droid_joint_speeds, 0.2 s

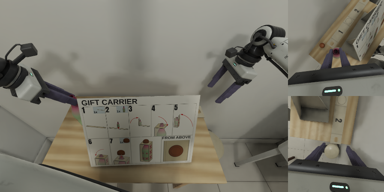R joints 78 23 -66 49 -99 95 -81, 607 -202 160, -6 20 -98, 97 25 0, 90. L joints 83 105 -81 133 -85 63 -4, 363 362 220, 39 -24 -89, -52 -85 0, 27. Torso joints 393. Base. Head 15 49. Camera 145 20 579, 64 17 -75, 26 -97 0

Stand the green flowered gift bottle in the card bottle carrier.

[-0.19, 0.00, -0.17, 0.15, -0.22, -0.28, 0.11, 0.30, -0.06, -0.75, 0.13, -0.18, -0.25, 0.11, 0.46, 1.00, 0.000, 0.000, 0.000, 0.00, 0.00, 0.00]
